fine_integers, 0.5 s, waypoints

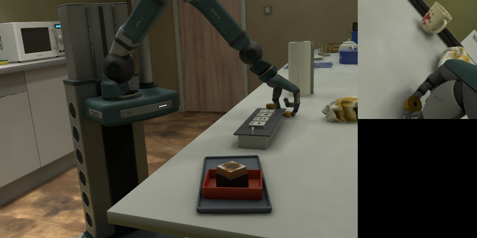R 455 405 15, -1 0 -100, 72 69 0, 11, tips 15 30 124, 16 67 125, 6 44 72. Base. Camera 1216 -565 318, -80 55 -24, 58 81 -8
45527,40536,1513,-12315,-28840,3,1081,1545,2967,12402,1551,6713,12473,619,4383,7189,0,0,0

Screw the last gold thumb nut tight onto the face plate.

45532,40549,5015,-12359,-28854,20,0,1601,3956,12212,1647,5833,12243,624,4388,6718,1,-1,1
